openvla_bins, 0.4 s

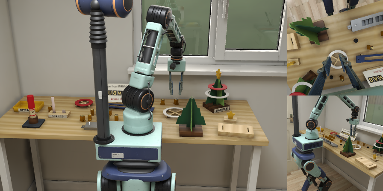R 178 -26 1898, 1 92 38, -100 -2 7, 33. Base. Camera 1658, -1 -93 -37

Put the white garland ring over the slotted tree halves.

99 158 193 125 128 128 61 128 128 128
